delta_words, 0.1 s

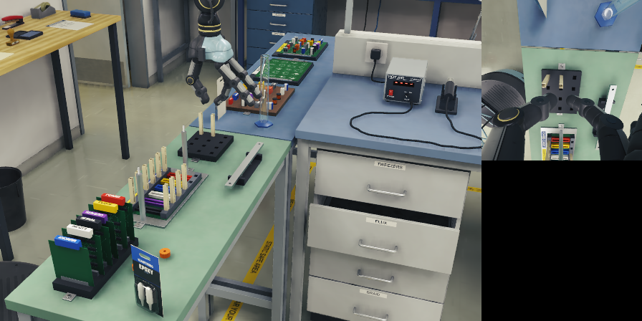R -82 586 1513, 0 100 -1, 94 0 -34, 14, tips 0 -19 176, 30 124 157, 0 18 178, -30 124 157. Camera 1470, 0 46 89, 100 0 0

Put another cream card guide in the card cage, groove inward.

R right 1 down 30 away 7 tipaway 0 close 1t500500500i500500500m500500500r500500500
